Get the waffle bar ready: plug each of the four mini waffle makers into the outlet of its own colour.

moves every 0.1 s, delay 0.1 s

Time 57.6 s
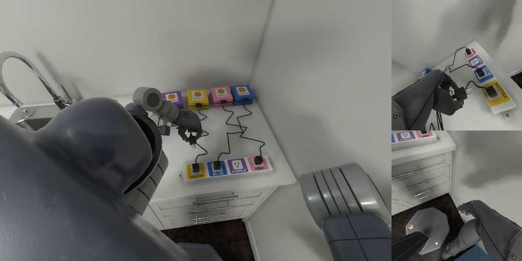C551 R567653224447584491560545567096t515488623i521606624m504606625r487607622l472604602e557569272 L498632348503600502404504474009t515469624i516434625m506455563r490458556l478458551e422610291 E548551

L540488482523500505500
L541494482523500505500
L540500483522501505500
L538505484522502506500
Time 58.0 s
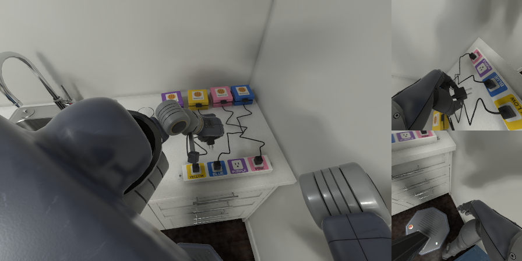C551 R566653224447584491560545567096t515488623i521606624m504606625r487607622l472604602e557569272 L515626342495593535403505475009t515469624i516434625m506455563r490458556l478458551e429615294 E548551

L536511486523502506500
L535516486524503506500
L531520487524504506500
L526523489523504505500e512503509
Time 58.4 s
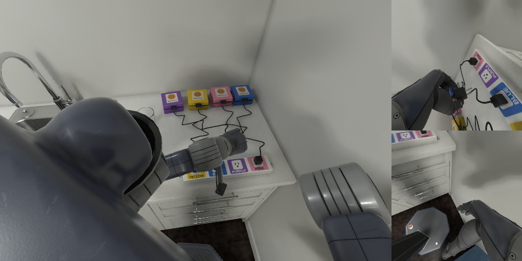C551 R566653224447584491560545567096t515488623i521606624m504606625r487607622l472604602e556569272 L531631337490576564402504480009t515469624i516434625m506455563r490458556l478458551e440622297 E548551

L520526491523504505500e509500511
L515526493521505505500
L509523495514504503500
L504519497
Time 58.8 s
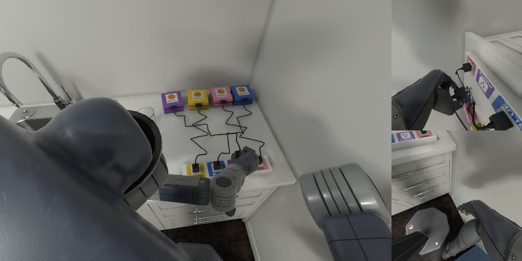C551 R566654224447584491560545567096t515488623i521606624m504606625r487607622l472604602e556569272 L541641334490550586401501487009t515469624i516434625m506455563r490458556l478458551e444623300 E548551

L501511499
hold
hold
hold
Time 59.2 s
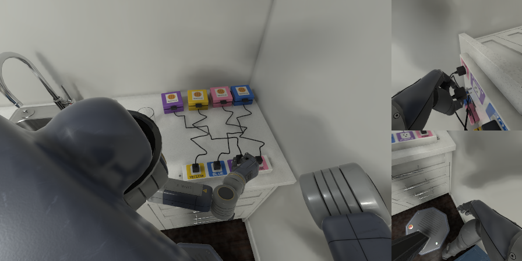C551 R566654224447584491560545567096t515488623i521606624m504606625r487607622l472604602e557569272 L542647333491545589401501489009t516469624i516434625m506455563r490458556l478458551e445623300 E548551

L499499499
hold
L499502499503501501500
L499506498506502501500
L499507498504501501500
L499507499
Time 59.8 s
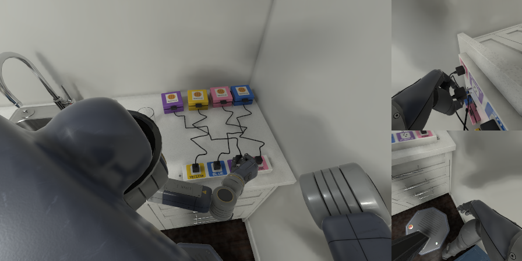C551 R566654224447584491560545567096t515488623i521606624m504606625r487607622l472604602e557569272 L542648333491542591400501490009t516469624i516434625m506455563r490458556l478458551e444622301 E548551

L500507499
L500507499
L500506499
L499506498
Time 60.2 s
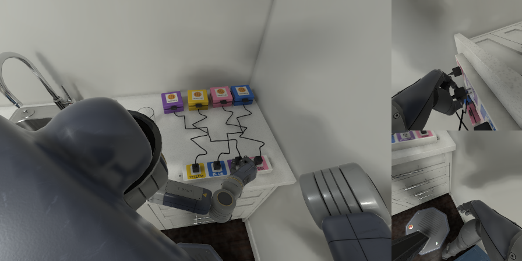C551 R566654224447584491560545567096t515488623i521606624m504606625r487607622l472604602e557569272 L542651333491541591400500490009t515469624i516434625m506455563r490458556l478458551e445622301 E548551

hold
hold
L499502500
hold
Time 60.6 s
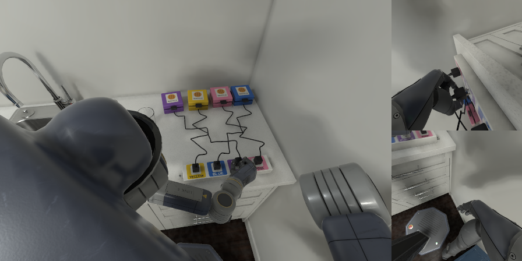C551 R566654224447584491560545567096t515488623i521606624m504606625r487607622l472604602e557569272 L542652333491541591400500490009t515469624i515434625m506455563r490458556l478458551e445622301 E548551

Lt503477492i504524492r500499500
Lt505467485i506534484
L499502500t505466484i506535483
L498504501500500499500t505466484i506536483
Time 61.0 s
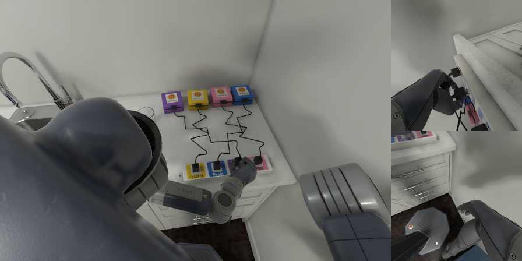C551 R566654224447584491560545567096t515488623i521606624m504606625r487607622l472604602e557569272 L542652333491540591400501490009t514468624i516434625m506455563r490457556l478458551e445623301 E548551

L497507502500500497500
L496509501500500497500
L495509501501500497500e497497507
L495510500500500497500
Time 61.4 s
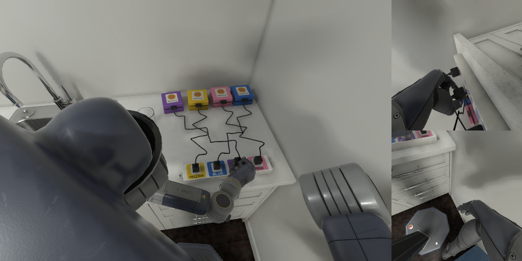C551 R566654224447584491560545567096t515488623i521606624m504606625r487607622l472604602e557569272 L542653334493540591401505490008t513468623i515434625m506455563r490457556l478458551e444622302 E548551

L495511500500500497500
L495513501500500497500
L494515501499500498500
L493515502499499498500
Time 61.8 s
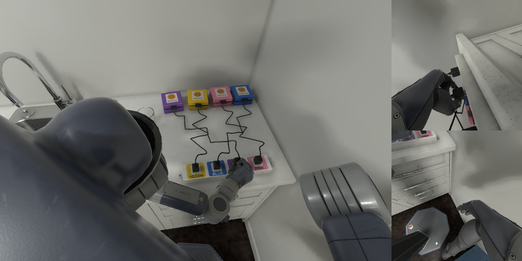C551 R566653224447584491560544567096t515488623i521606624m504606625r487607622l472604602e556569273 L541655334496539592401512491007t510465622i514432625m506455563r490457556l478458551e443621304 E548551

L493514503500499498500
L493513502
L495511502
L498505503497499507500
